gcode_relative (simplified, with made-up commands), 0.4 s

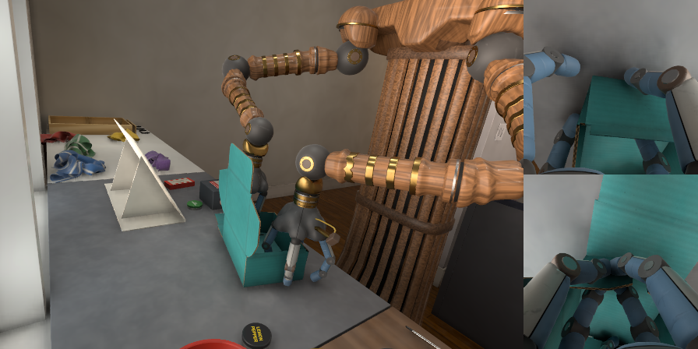R 612 -113 909, 16 0 -99, -69 72 -11, 1, tips 0 -10 176, 10 -1 177, -2 10 178, -11 1 177. L 589 126 882, 5 0 -100, 75 66 4, 78, tips 0 37 183, 60 -1 175, 8 -61 175, -37 -2 179. Base. Camera 1061 598 1323, -57 -77 -29, -82 56 11

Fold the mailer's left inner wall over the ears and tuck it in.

T1 G91 G1 X0.0 Y0.0 Z0.0 A0.0 B0.0 C0.0 S0.0
T2 G91 G1 X1.1 Y5.2 Z0.1 A0.0 B0.0 C0.0 S75.9
T2 M100 (thumb) 0.0 -1.1 0.1
